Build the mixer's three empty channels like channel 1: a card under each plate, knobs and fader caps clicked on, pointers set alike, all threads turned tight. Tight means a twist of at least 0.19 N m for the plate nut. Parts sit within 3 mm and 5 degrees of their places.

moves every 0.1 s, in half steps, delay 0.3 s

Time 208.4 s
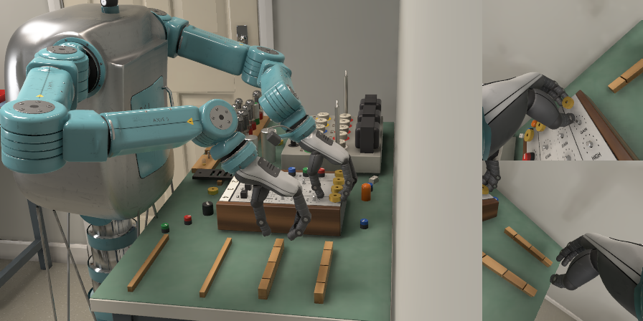C521 R508630499500600500597501477030t515524624i524569626m506569625e420573469 L538643561500600500402500521030t515474624i524427626m507432625e506591639

L528500521m500501500
L521500535i500499500
L509500542t498498500
L495500541e513498542
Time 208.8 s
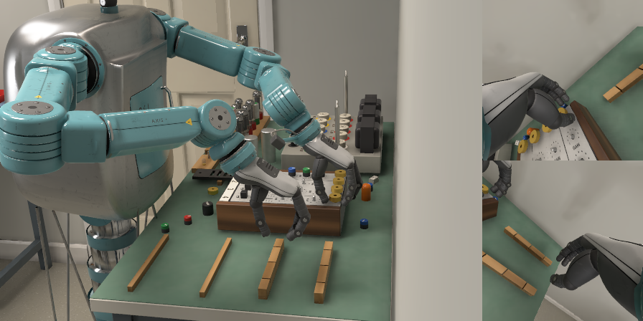C521 R508630499500600500597500477030t515524624i524569626m506569625e420573469 L540643555500600500402500522027t515474624i524433625m507432625e504590634

L482500525t496494499
L472500501t499498500
L473502481
L478500464t501500500
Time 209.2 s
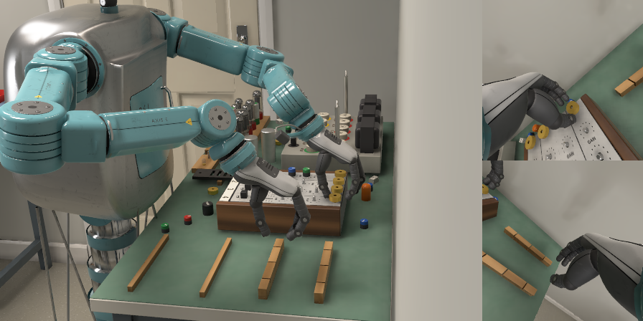C521 R508630499500600500597500477030t515524624i524569626m506569625e420573469 L542643563500600500402500522029t516476625i524432625m507433625e507591641

L488500455i500505499
L502500458i500507499
L514500472m500504499
L527500497i500501500
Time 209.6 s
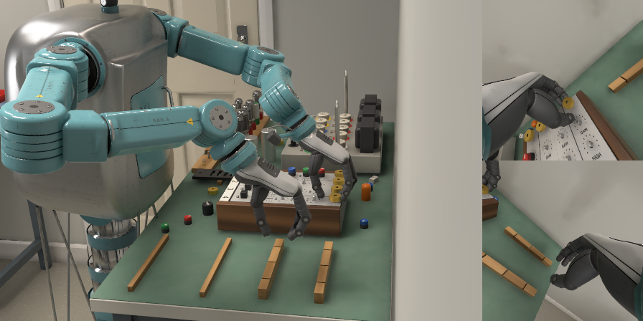C521 R508630499500600500597501477030t515524624i524569626m506569625e420573469 L538643561500600500402500521030t514474624i524427626m507432625e506591639

L527500519i500499500
L521500535
L509500542
L496500543t495496499e513498542
